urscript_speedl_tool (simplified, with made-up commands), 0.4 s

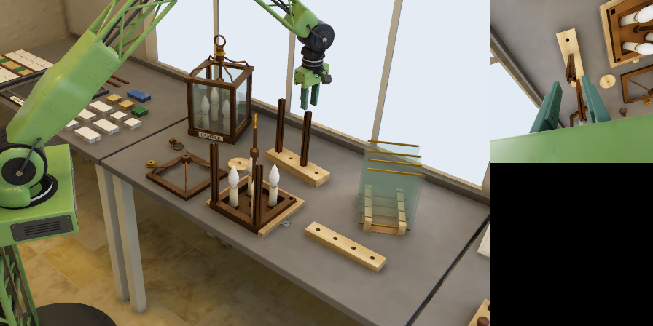R 219 772 1526, 0 100 0, -74 0 -67, 36. Base. Camera 1029, 1 54 84, 100 -2 0

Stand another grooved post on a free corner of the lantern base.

speedl(in_tool([0.000, -0.001, 0.084, 0.00, 0.00, 0.03]), a=5)
rq_move(168)
set_base([0.000, 0.000, 0.000])
